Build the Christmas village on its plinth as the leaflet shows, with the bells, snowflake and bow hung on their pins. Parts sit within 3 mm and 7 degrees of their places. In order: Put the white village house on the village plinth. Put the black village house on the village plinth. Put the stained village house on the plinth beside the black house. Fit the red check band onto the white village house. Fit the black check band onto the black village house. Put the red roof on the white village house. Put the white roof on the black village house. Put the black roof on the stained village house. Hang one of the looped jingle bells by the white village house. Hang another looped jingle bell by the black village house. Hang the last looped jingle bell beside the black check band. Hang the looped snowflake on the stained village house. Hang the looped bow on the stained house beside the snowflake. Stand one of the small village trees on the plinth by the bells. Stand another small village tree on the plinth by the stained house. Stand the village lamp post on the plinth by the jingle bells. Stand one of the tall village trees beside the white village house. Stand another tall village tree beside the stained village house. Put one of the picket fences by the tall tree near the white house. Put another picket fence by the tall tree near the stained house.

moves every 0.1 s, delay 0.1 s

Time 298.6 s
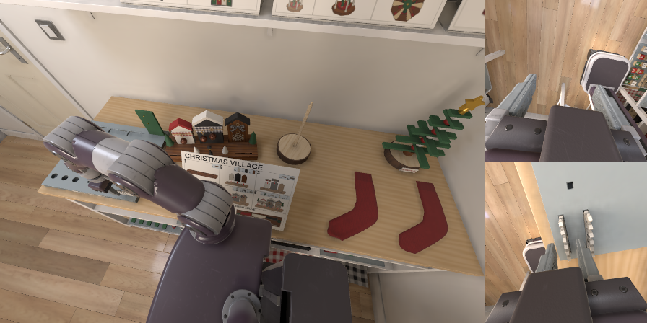C559 R370694328500600500518500598034e414584311 L393660136500600501517499599094e429549162 E420559

R499515502
R500514501
R501513500
R501511500
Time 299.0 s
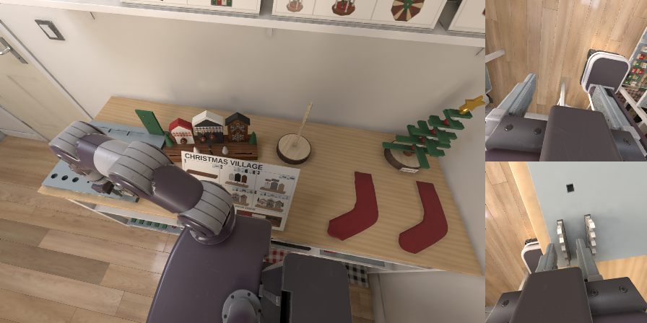C559 R370699328501600500517500599034e412589311 L393660136500600501517499599094e429549162 E420559

R501506500
hold
R501499500
R501500500500500500466
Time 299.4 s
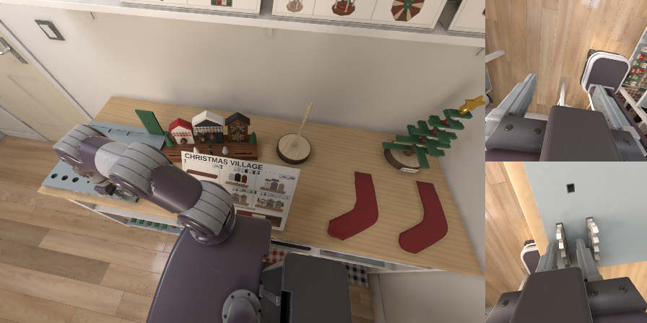C559 R370702329500600500517500599034e412591312 L393660136500600501517499599094e429549162 E420559

hold
R501499500
hold
hold
